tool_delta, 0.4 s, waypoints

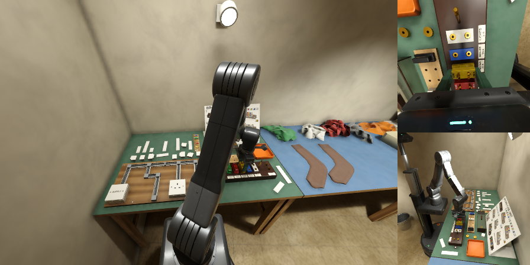R 255 629 503, 0 100 0, 9 0 -100, 53. Base. Camera 704, 0 61 79, 100 0 0

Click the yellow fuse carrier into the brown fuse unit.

R499501520500499499491 B500500500
